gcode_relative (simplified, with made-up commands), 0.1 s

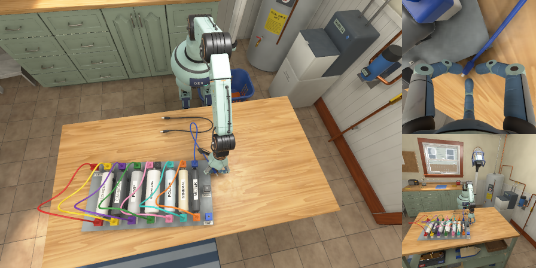R 655 -41 19, 16 -6 -99, -39 91 -12, 27, tips 0 -22 133, 19 11 133, -18 11 133. Base. Camera 884 -197 937, -42 12 -90, 19 98 4

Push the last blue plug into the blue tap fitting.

G91 G1 X0.1 Y-0.2 Z-2.2 A-0.2 B0.5 C-0.5 S27.0
